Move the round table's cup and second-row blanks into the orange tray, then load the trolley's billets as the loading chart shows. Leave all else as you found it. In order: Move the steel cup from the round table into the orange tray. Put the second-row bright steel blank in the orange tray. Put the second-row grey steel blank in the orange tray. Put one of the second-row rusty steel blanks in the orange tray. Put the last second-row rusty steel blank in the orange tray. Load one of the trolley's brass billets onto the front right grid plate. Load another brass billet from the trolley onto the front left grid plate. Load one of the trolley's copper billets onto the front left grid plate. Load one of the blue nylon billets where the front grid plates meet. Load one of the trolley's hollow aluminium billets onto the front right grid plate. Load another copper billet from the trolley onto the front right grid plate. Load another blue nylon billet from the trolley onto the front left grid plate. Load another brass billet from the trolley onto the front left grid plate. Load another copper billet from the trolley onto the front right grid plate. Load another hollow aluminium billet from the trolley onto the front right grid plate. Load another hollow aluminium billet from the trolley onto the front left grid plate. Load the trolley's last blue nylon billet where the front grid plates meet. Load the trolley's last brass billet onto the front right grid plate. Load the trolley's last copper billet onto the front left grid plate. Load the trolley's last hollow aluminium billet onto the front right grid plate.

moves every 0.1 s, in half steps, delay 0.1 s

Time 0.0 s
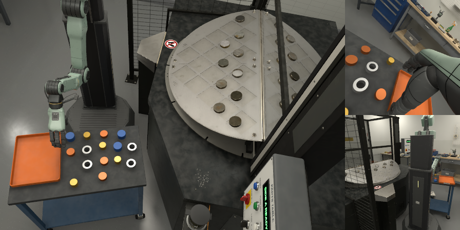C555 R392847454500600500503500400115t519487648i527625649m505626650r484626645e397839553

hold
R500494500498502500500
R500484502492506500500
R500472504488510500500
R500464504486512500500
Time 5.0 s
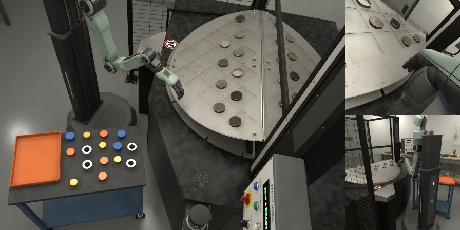C555 R539838526513599493585486450115t519487648i527625649m505626650r484626645e449840577

B541500495
B533500496
B520500498
hold
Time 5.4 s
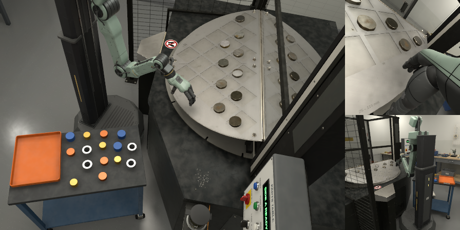C555 R553838518512599493585487449115t519487648i527625649m505626650r484626645e462840571

hold
hold
hold
hold
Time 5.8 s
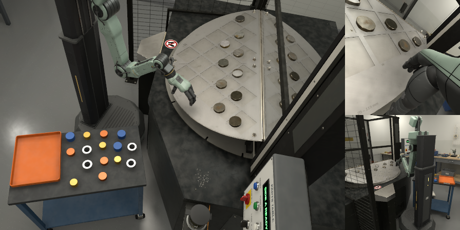C555 R552838519512599493585486449115t519487648i527625649m505626650r484626645e462840571

hold
hold
E499499
E484490
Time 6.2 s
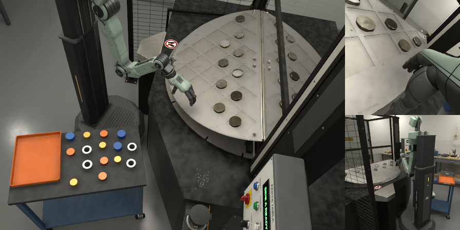C555 R552838519512599493585486449115t519487648i527625649m505626650r484626645e462840571

E460475
E438461
E434459
E452470
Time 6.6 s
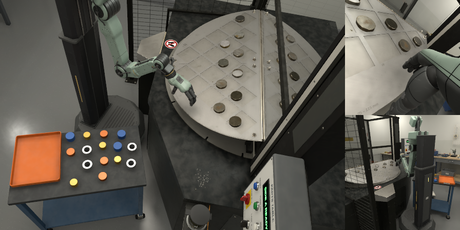C555 R552838519512599493585486449115t519487648i527625649m505626650r484626645e462840571

hold
hold
hold
hold
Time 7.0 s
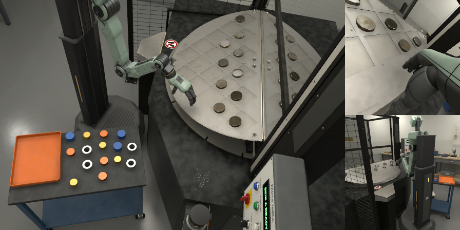C555 R552838519512599493585486449115t519487648i527625649m505626650r484626645e462840571

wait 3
Rr500499500
Ri501500500m501500500r500479501
Ri503500500m502500500r500444487
Rm503500500r502427452
Rr503448440
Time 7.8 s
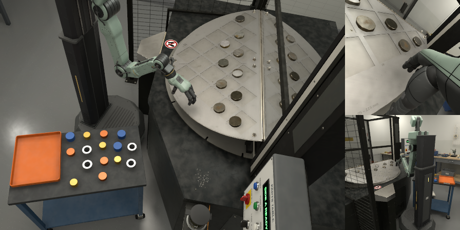C555 R552838519512599493585486449115t519487648i529625649m507626650r483585640e462840571

Rr503479453
Rr501497481
Rr500499492
R501498501t500501500i500496501m500499500r500500495
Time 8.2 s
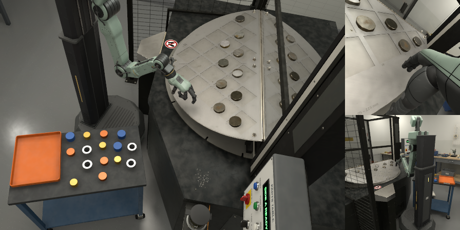C555 R552838519512599493585486449115t519487647i530625649m508626650r487548584e462840571

R507482507500498500500t500505501i500493501m500495500
R518464516500496500500t500508501i500490501m500492500
R549464533499492499500t500508501i501490500m500490500
R581472549497488497500t500506500i501497499m500490500
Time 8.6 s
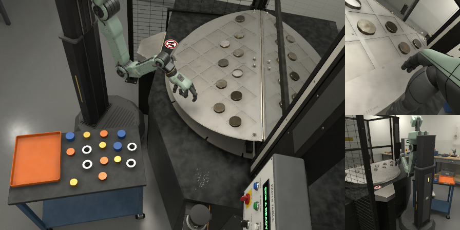C555 R555833521513599493586486451105t520493649i530616650m508619650r487548580e468838569

R595476558499486496500t500505500i500497500m500495500
R597476559500486497500t500504500m500496500
R597476560499486496500i500497500m500499500
R597476560499484496500t500509501i500495500m500495500r500501498
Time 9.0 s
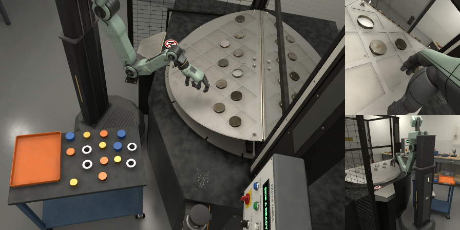C555 R576828534515599493590484460093t520500649i530611650m508612650r487548580e482834569

R598476561499484496500t500501500i500501500m500499500r500501500
R599478560499486496500i500501500
R598478561500486494500r500500501
R598476561499484493500t500499500
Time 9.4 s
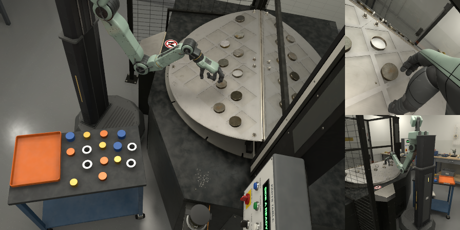C555 R598823547517598494594482471089t520502649i531610650m508610650r487549579e496826571

R598476558497484494500
R598478558499486496500
R595478558500486494500
R591480557500486494500
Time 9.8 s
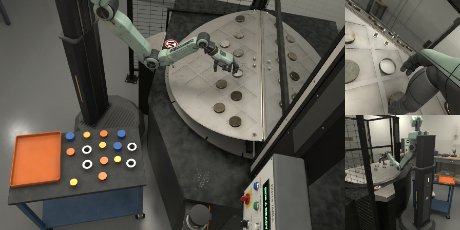C555 R620818561520598495596480482090t520502649i531610650m508610650r487549580e511816575

R573482544499488496500
R550486529499492496500
R527494516
hold
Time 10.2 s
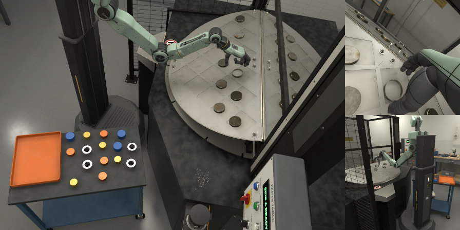C555 R634814570522598496597478490090t520502649i531610650m508610650r487549580e518808577

hold
hold
hold
hold
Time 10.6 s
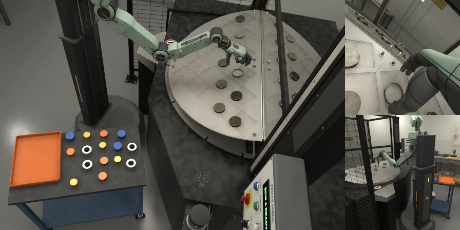C555 R635814570523597496597477490090t520502649i531610650m508610650r487549580e518809577

R501500499
hold
hold
hold
R499498484500498500500
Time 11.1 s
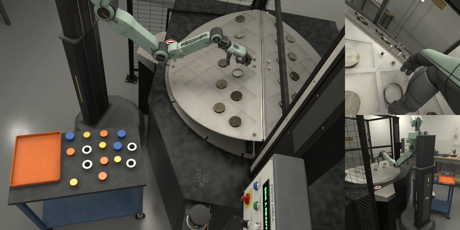C555 R635814570523597496597477490090t520502649i531610650m508610650r487549580e518808577

R499496470
R499496476
hold
R499498501499500499500
